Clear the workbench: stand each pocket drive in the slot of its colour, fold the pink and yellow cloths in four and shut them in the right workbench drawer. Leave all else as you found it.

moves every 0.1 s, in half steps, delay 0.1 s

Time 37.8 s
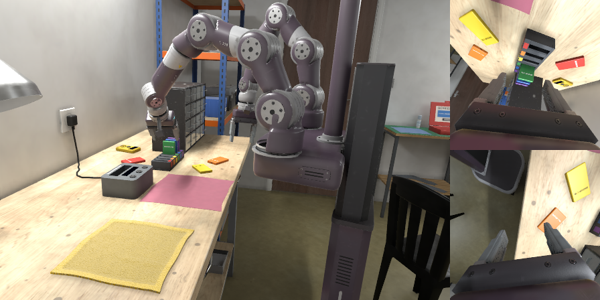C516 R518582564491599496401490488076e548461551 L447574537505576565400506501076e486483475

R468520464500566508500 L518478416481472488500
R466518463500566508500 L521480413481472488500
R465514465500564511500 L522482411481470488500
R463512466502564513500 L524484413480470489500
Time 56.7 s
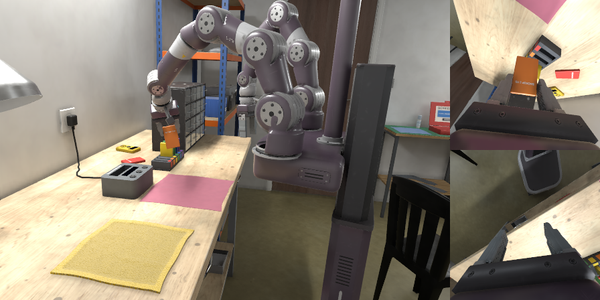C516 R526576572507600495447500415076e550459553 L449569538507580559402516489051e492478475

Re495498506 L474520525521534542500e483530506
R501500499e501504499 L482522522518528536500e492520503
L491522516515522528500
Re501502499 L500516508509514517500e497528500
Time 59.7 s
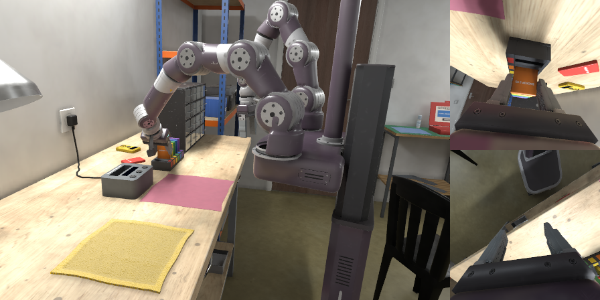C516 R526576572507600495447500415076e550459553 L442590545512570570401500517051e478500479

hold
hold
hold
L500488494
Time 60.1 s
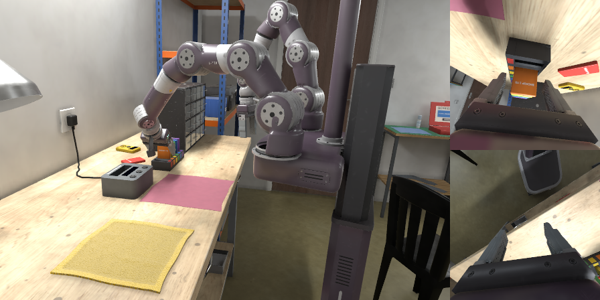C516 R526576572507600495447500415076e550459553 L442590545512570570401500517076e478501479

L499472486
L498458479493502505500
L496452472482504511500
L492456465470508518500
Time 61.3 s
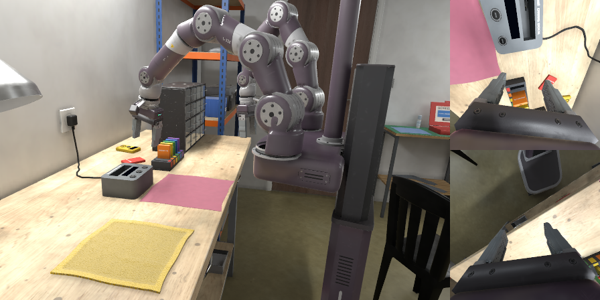C516 R526576572507600495447500415076e550459553 L431573513483597515415477547076e490477474

L472480384466518528500
L477480383473518526500
L484482382478520523500
L493484384482520522500
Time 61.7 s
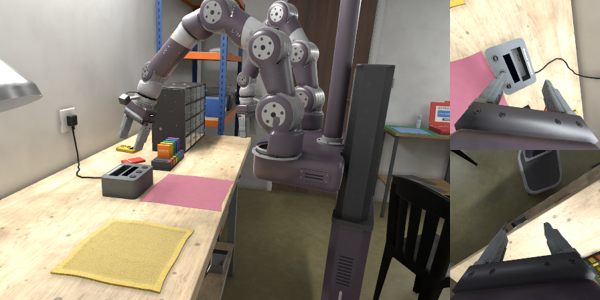C516 R526576572507600495447500415076e550459553 L424569489463593497428474565076e496472467

L501488387485522522500
L516490392489526520500
L531494396495530517500
L550500408498534514500
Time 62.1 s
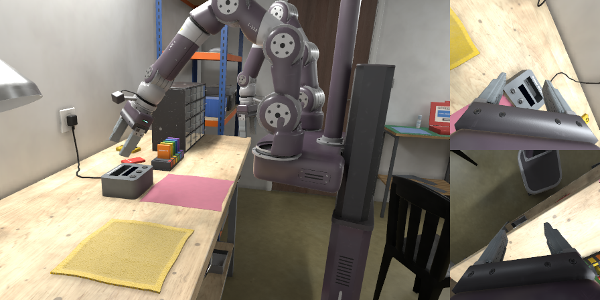C516 R526576572507600495447500415076e550459553 L424566465448585496445470578076e503468455

L569506422499540510500
L586516443503542500500
L598526465507542490500
L606538486513538480500
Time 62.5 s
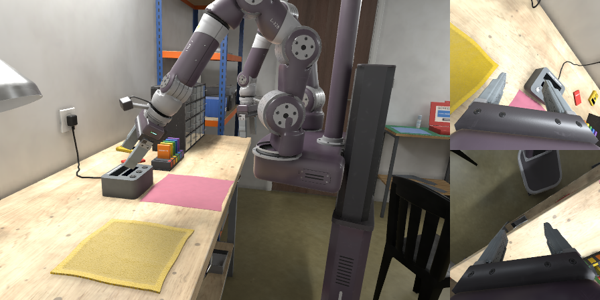C516 R526576572507600495447500415076e550459553 L438567449444582513472466590076e512464445

L608548504521534468500
L598556515528530461500
L581562518531526458500
L559558516527520462500
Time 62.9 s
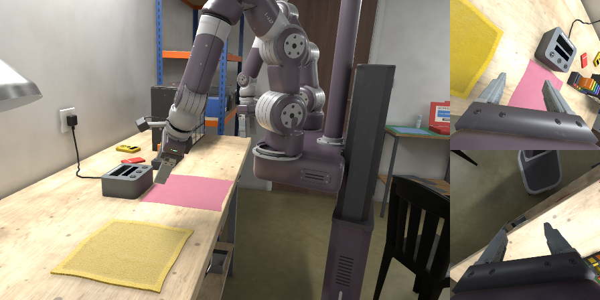C516 R526576572507600495447500415076e550459553 L460576449467586538488456589076e505463436

L533548512519514471500
L516530506511508483500
hold
hold
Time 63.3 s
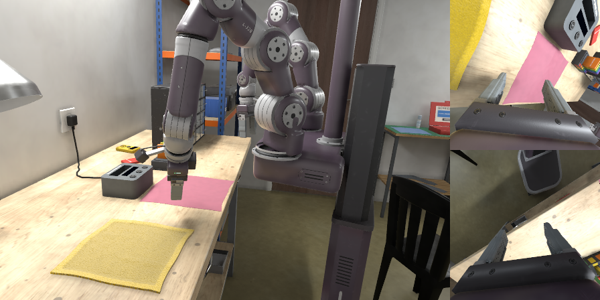C516 R526576572507600495447500415076e550459553 L468587451491584554487445583076e492471428

L503498500
hold
B500500496
B498500485
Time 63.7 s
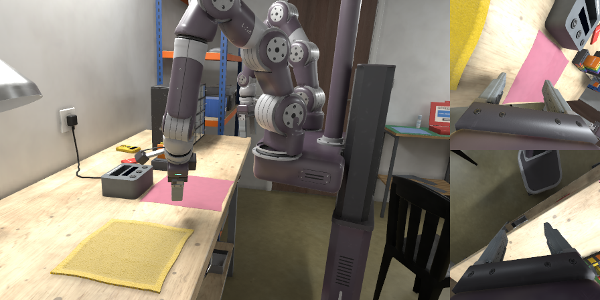C516 R526576572507600495447500415076e550459553 L469587452491584554487445583076e491471427

B496500470
B494500455
L504498501500500500500 B493501443
B492501435
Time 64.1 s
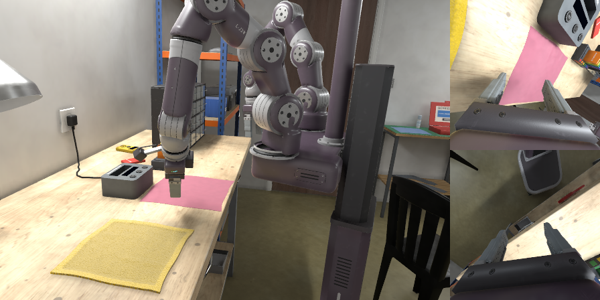C516 R535576574507600495440500420076e557459554 L468587459495584555494445583076e488471433

L501498499 B491501430
B491501429
B491501433
B492501442
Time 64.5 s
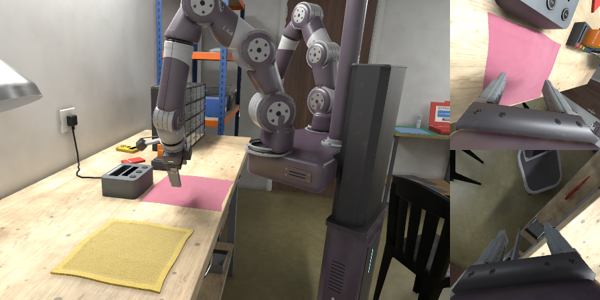C516 R557576577505600494425500434076e574459552 L468587478507584554511445583076e483471449

B494500453
B496500467
B498500482
B500501490
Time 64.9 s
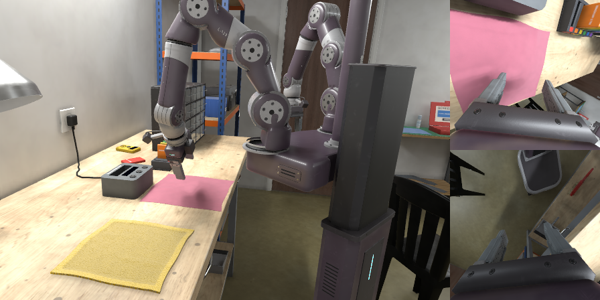C516 R573576576504600493416500445076e587459549 L471587491514584553522445581076e481471460

B500502484
B500503470
B500505454
B500507442
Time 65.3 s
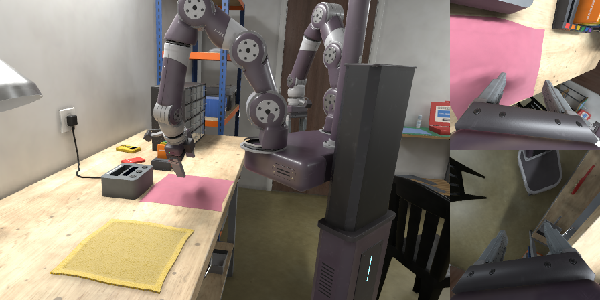C516 R578576576504600493413500450076e590459548 L471587496517584552527445579076e480471465

B500507434
B501507430
B501508430
B500508434
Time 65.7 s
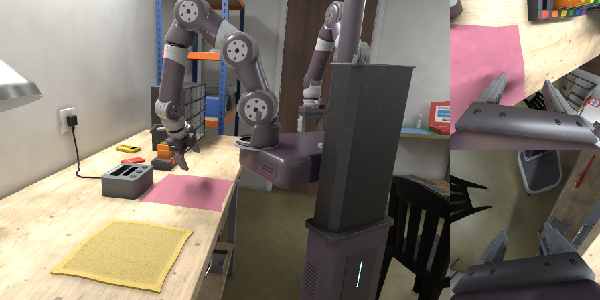C516 R594576572503600492405500467076e601459542 L474587514527584548541445573076e476471481

B500506441
B500505452
B500504467
B500502483
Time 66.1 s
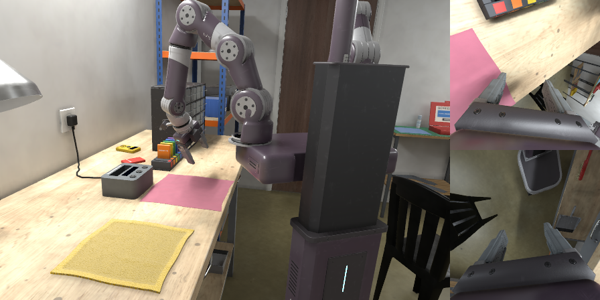C516 R608576565501600492401500485076e609459535 L479587530535584542554445564076e476471497

B501502491
B500505484
B500510469
B500514453
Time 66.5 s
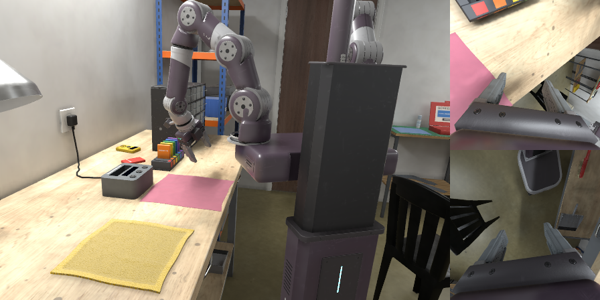C516 R611576563501600492401500490076e611459532 L481587534537584540557445562076e476471501

B501518442
B501520434
B501521430
B501521431
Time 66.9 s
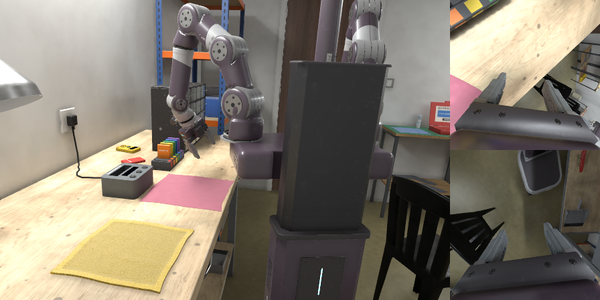C516 R618576553499600492400500506076e612459523 L484587546543584534566445551076e474471515

B501520436
B501517444
B501513456
B500509471
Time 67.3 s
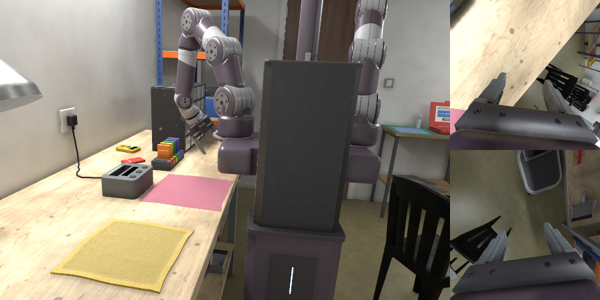C516 R623576541498600492403500525076e612459513 L491587560549584525575445538076e475471531

B500504487
hold
hold
hold
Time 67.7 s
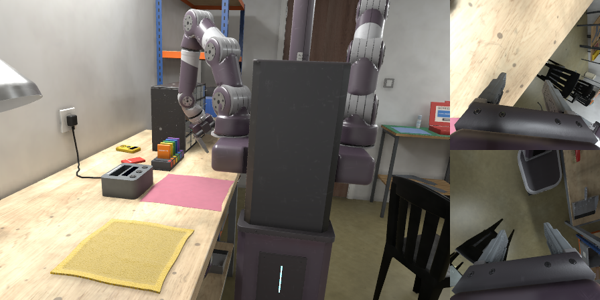C516 R624576538497600492405500530076e612459510 L493587563550584522577445534076e476471535

hold
hold
L487476499507508504500
L472452498516516506500
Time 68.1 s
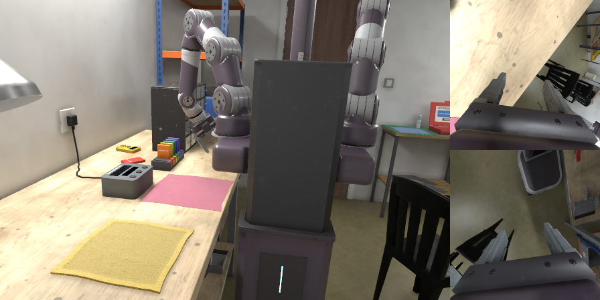C516 R624576538497600492405500530076e612459510 L493587563550584522577445534076e476471535

L449438496522522509500
L425438496524526512500
L408446494526528513500
L401456492526528513500
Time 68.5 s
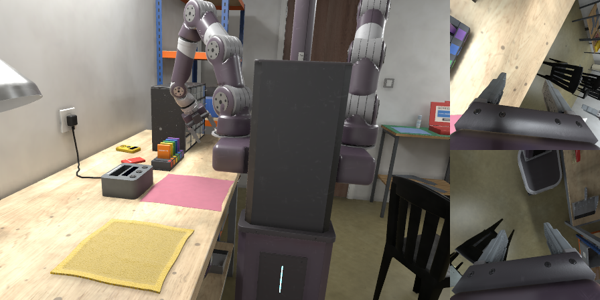C516 R625576538497600492405500530076e612459510 L483575563548583527584447514076e477465526

L396468491524528512500
L395478490524528512500
L393488488526528513500
L392496487526528513500
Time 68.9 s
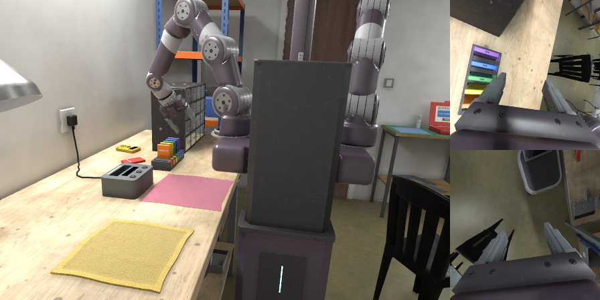C516 R624576538497600492405500530076e612459510 L461568562547581534588455486076e469466520

L393506486524526512500
L395514484524526512500
L396522483524526512500
L399528483526526513500
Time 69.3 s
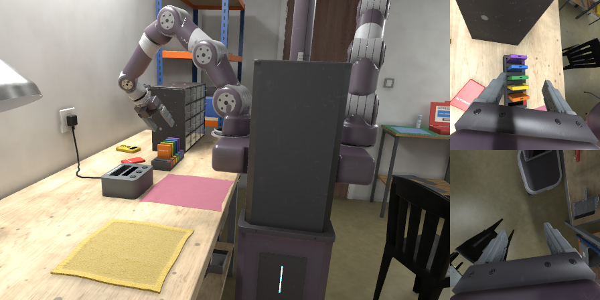C516 R624576538497600492405500530076e612459510 L438569559548578539586467461076e455474518

L403538481526526513500
L409546481524526512500
L416552482524524512500
L429556483524522512500
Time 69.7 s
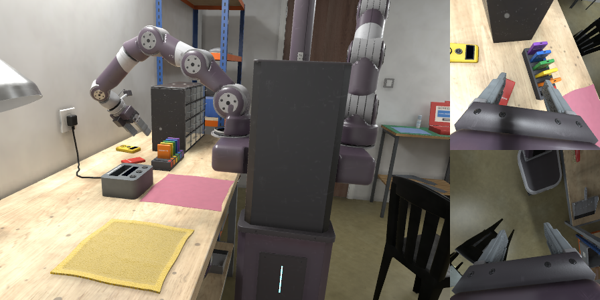C516 R624576538497600492405500530076e612459510 L417576555550574544578483440076e440491515

L451552488520520511500
L473544491516516509500
L490524496
L499508499503502503500
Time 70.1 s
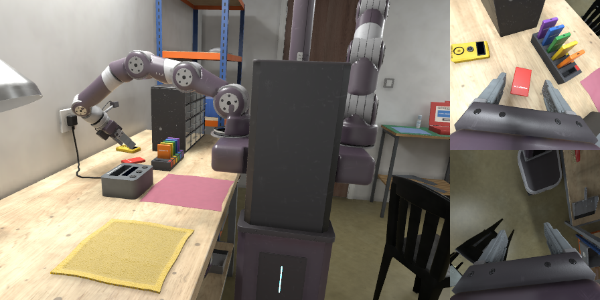C516 R624576538497600492405500530076e612459510 L405587552552571547569498427076e431508513

hold
hold
L503498500
hold
L506512503
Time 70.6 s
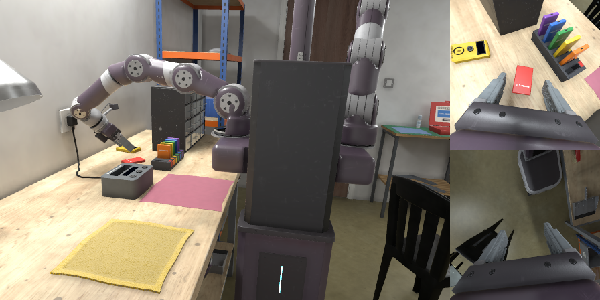C516 R624576538497600492405500530076e612459510 L405588552552571548568500427076e431509513

L510540507501500499500
L509558508
L504560504
L503548500
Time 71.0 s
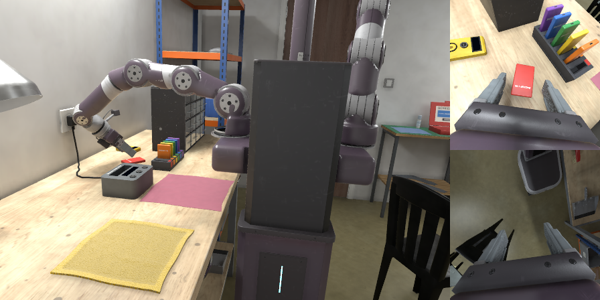C516 R624576538497600492405500530076e612459510 L406596554553570548568499427076e430515514

L503530500
L501514499
hold
hold
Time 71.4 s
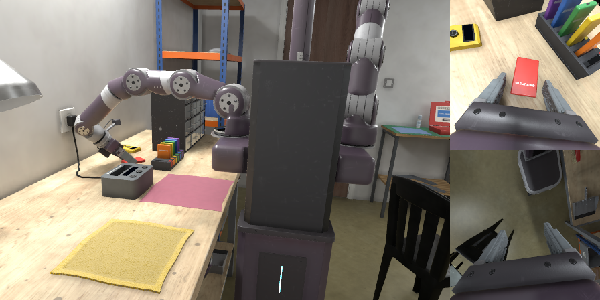C516 R624576538497600492405500530076e612459510 L406604554552570548568500427076e429520514

hold
L501500499501500501460
L501500499501500501460
L500500503500500503460
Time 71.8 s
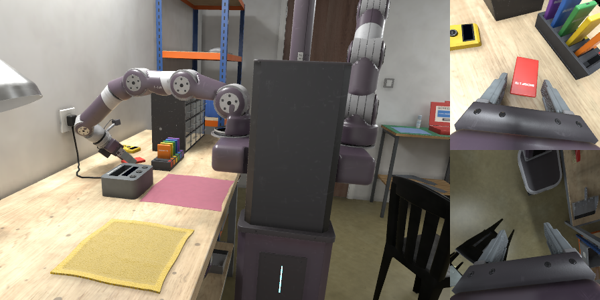C516 R624576538497600492405500530076e612459510 L406604554553570548568499427055e429521514

L501500501500500503490
L501498501501498501490
L501482499500494500490
L501462499500488497500
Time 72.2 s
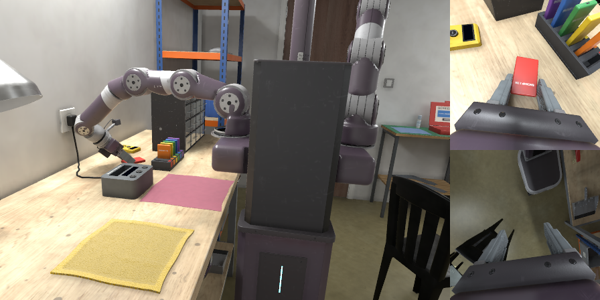C516 R624576538497600492405500530076e612459510 L406604554552570549568500427051e429520514

L501446496500470489500
L503442491499452477500
L504448487499442472500
L504454484499442469500
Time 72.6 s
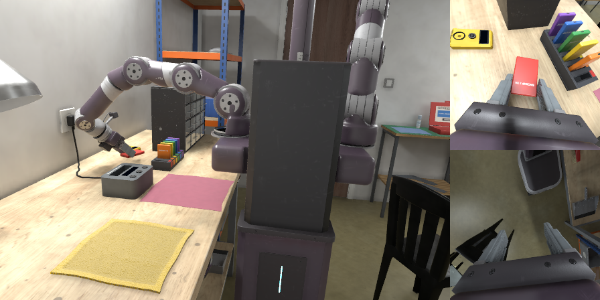C516 R624576538497600492405500530076e612459510 L406594553546567559582493444051e431510510

L505460480497444468500
L508462477496446466500
L509466476496448463500
L512468476494450462500
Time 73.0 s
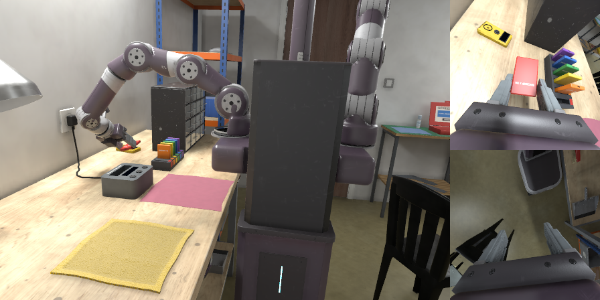C516 R624576538497600492405500530076e612459510 L407586549532559574594471483051e434500503

L515472475494450459500
L516474474493452458500
L519476474491454456500
L520478475488456457500
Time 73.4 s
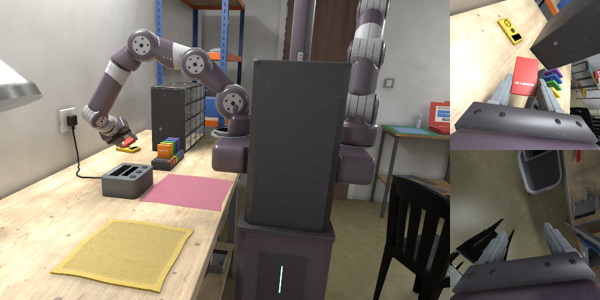C516 R624576538497600492405500530076e612459510 L409580544519555581580444519051e439492497

L522480477487456455500
L523482478487458452500
L526484481487458452500
L526484481487458452500
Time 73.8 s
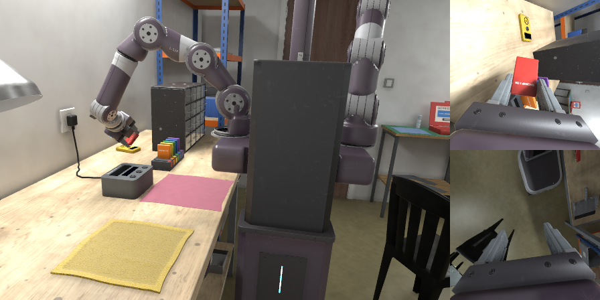C516 R624576538497600492405500530076e612459510 L413576539511558581546425547051e444484494

L528486485484458452500
L529488486484460452500
L531488488484460452500
L531490490485458451500
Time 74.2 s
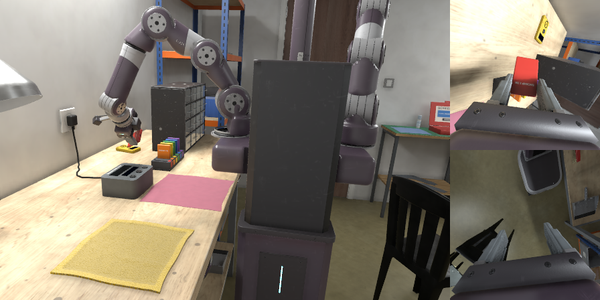C516 R624576538497600492405500530076e612459510 L419573535507563577500423564051e450477493

L532492492485458451500
L534494493487460452500
L532494497487460452500
L533496500485460451500
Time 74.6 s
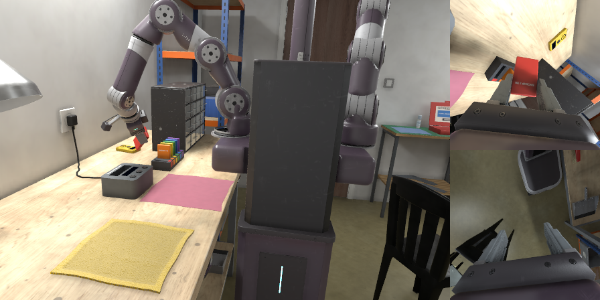C516 R624576538497600492405500530076e612459510 L425572533508569572454438564051e455472494

L534498502487460450500
L534500504488460451500
L533504506488460451500
L532506510490460449500
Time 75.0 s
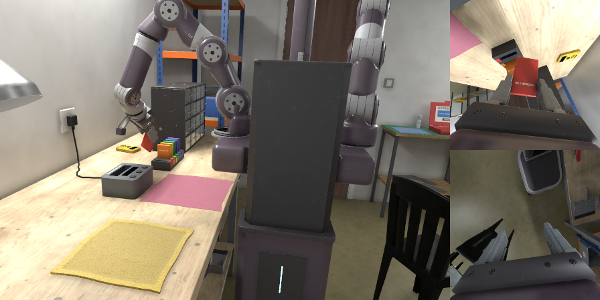C516 R624576538497600492405500530076e612459510 L432572534513572568419468549051e458469496

L527510512491462451500
L524514512493466455500
L519516512494474462500
L512516511496482472500
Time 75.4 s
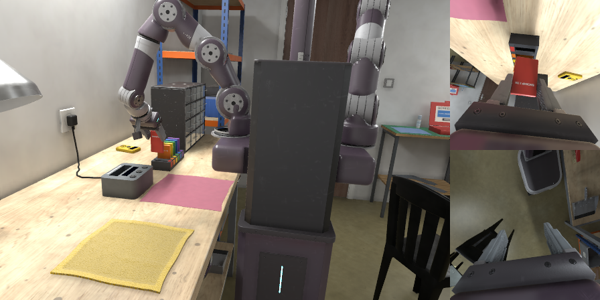C516 R624576538497600492405500530076e612459510 L438574536520571567403504525051e457470497

L506510505499490486500
hold
L503498500500500500500
hold
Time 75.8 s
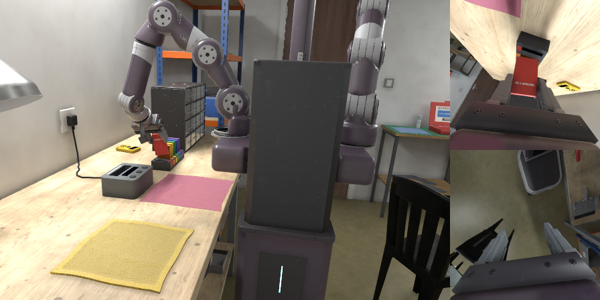C516 R624576538497600492405500530076e612459510 L440577538523569568403517516051e454473498

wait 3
L503498500
hold
L504498498
hold
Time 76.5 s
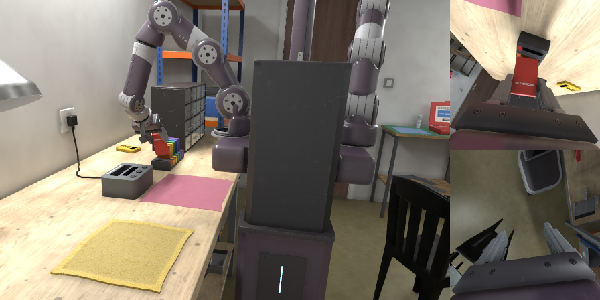C516 R624576538497600492405500530076e612459510 L440576538524570568403517516051e454473498

L503498500
hold
L500502500
L499508499499498499500
L499514499497496500500
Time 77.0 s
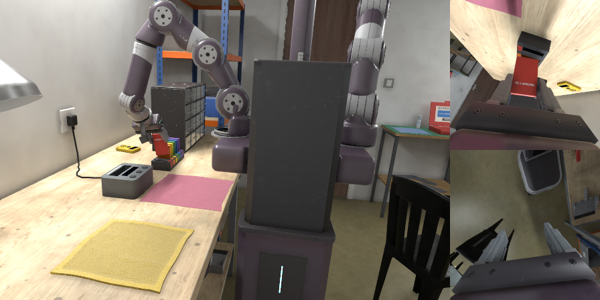C516 R624576538497600492405500530076e612459510 L440577538524570568403517517051e454473498

L499516499
L500516500
L500514500
L499510499501500501500
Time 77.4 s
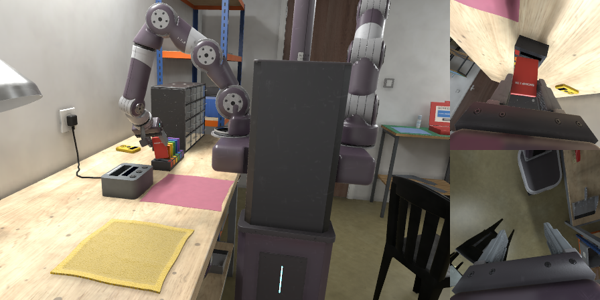C516 R624576538497600492405500530076e612459510 L439580538523570567403517515051e451475498

L494508500502500504500
L496510499499500510500
L503510497499500516500
L510508495501500520500
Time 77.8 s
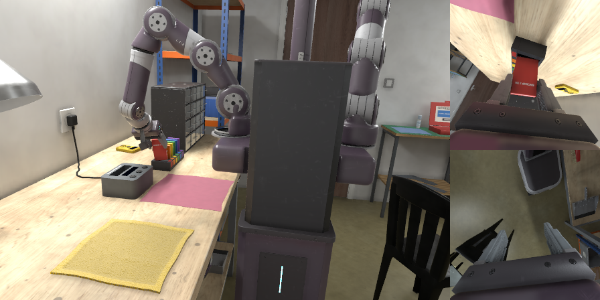C516 R624576538497600492405500530076e612459510 L439583539521570569402514515051e450477498

L511508494502498521500
L508508494501500514500
L504504496497500506500
hold
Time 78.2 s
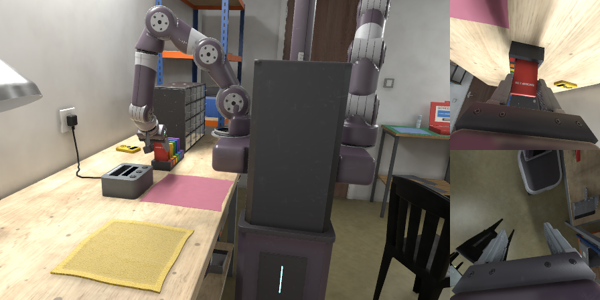C516 R624576538497600492405500530076e612459510 L441585538511571570401501515051e451477497

hold
hold
Re499500499 L503510497e486506501
L504520496
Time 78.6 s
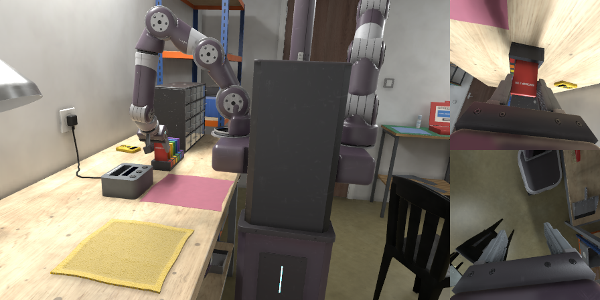C516 R624576538497600492405500530076e612459510 L441585538511571570401500515051e451477497

L504522496
L503516497
L503508497
hold
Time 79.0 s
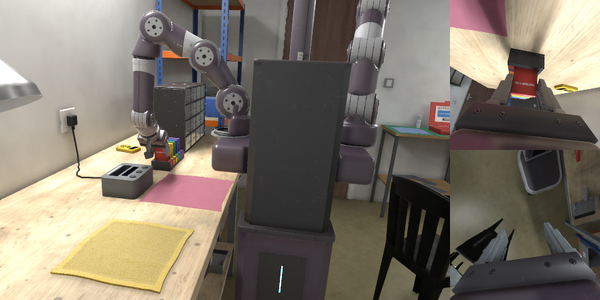C516 R624576538497600492405500530076e612459510 L441590538511571570401500515051e447480497

hold
R501500499500500500469 L501498496499500501525
hold
L503498497
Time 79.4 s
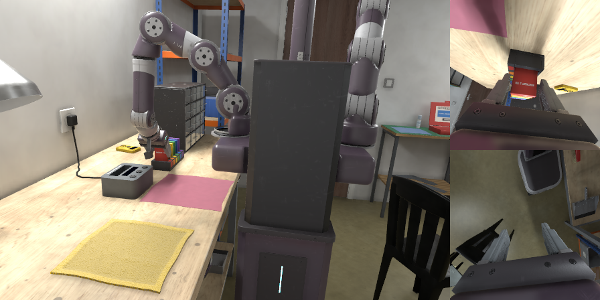C516 R624576538497600492405500530052e612459510 L441590538510571569401500515073e447480497

hold
L501490496
L500474489
L498452485499498504500
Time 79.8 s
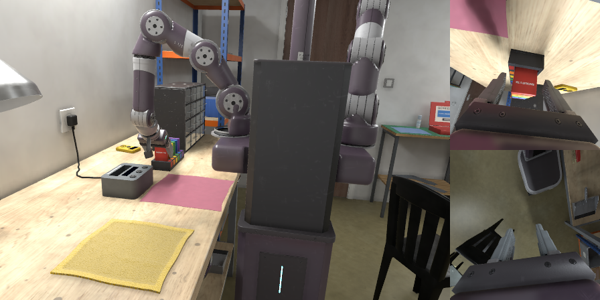C516 R624576538497600492405500530045e612459510 L441588537510572569401500515076e448479497

L495432485499496513500
L486418495494492527500
L476412511490490543500
L474420528486488547500
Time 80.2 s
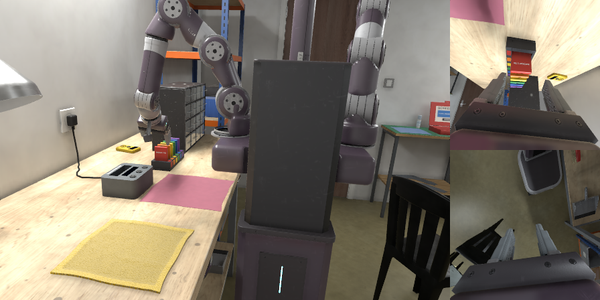C516 R624576537498600492405500530045e612459510 L438573535496574567402485511076e461467496

L477436536483484544500
L487454537483480533500
L501472534484478520500
L521490530482476508500
